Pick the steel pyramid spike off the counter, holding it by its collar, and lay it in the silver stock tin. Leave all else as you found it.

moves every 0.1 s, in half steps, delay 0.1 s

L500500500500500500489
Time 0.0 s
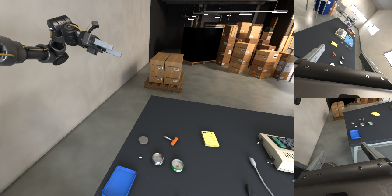C528 R441581268523540589597497476110e378579177 L470530412594527478490459409110e371545465

L502514500
L508536502500500500479
L516564501
L522588497500500500489
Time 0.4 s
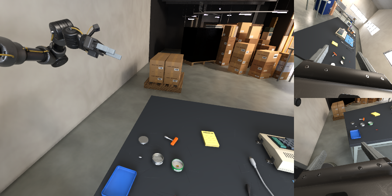C528 R441581268523540589597497476110e378579177 L471536412593528478490459409089e369551464

L525604485506504504500
L527608471512508508489
L528604457518512509500
L528600445518512511489
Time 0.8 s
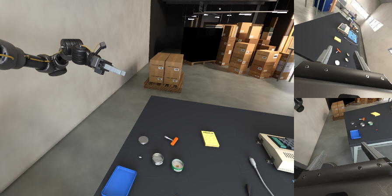C528 R441581268523540589597497476110e378579177 L476555408592532476489464407067e369561460

L525590435518512511500
L525584427518512511490
L525578419518512511500
L525574413519514513489
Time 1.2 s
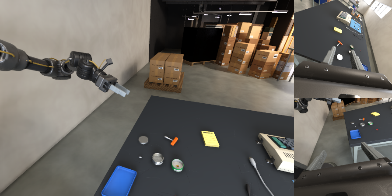C528 R441581268523540589597497476110e378579177 L482576392586544473482477404046e382568454

L522568411519512513500
L522562407518512511489
L524562407518512511500
L526564409518514511500
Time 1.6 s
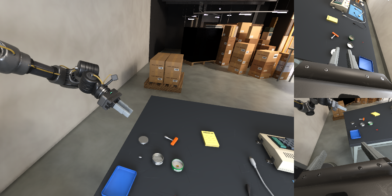C528 R441581268523540589597497476110e378579177 L488590374579555473476488404024e399577441

L527568413518514511500e563546415
L529574419518512511500
L527572435516510509500
L524564455512508508500
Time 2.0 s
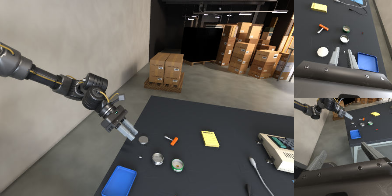C528 R441581268523540589597497476110e378579177 L494604357572564474468498405024e410586424

L519552473
L514536487502500502500
L508522498
L504512500
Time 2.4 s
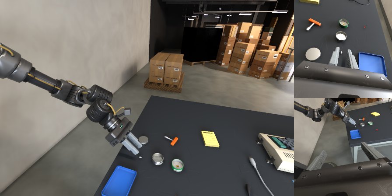C528 R441581268523540589597497476110e378579177 L497613353570566475466500406024e410589420

hold
hold
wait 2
L502502500
L506516498
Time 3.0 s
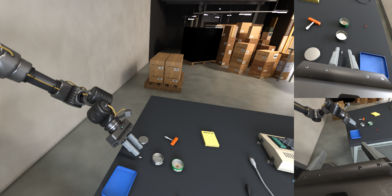C528 R441581268523540589597497476110e378579177 L497613353570566475466500406024e409589420

L510530496500502500500
L510532498
L508524498
L506516498500500498500
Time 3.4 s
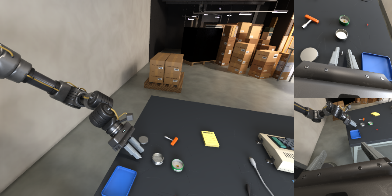C528 R441581268523540589597497476110e378579177 L499619353570566474465500406024e408591419

L504508498
hold
hold
hold
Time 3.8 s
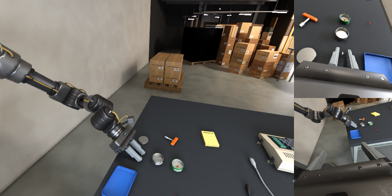C528 R441581268523540589597497476110e378579177 L500620352571566474465500406024e407591419

L500500500500500500482
hold
hold
L500500502
L500494502
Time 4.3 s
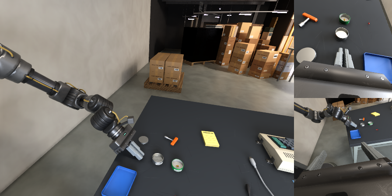C528 R441581268523540589597497476110e378579177 L500620352571566474465500406006e407591419

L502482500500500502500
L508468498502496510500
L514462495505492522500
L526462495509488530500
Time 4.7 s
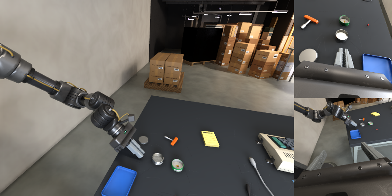C528 R441581268523540589597497476110e378579177 L500616352568569476467499406006e415588415

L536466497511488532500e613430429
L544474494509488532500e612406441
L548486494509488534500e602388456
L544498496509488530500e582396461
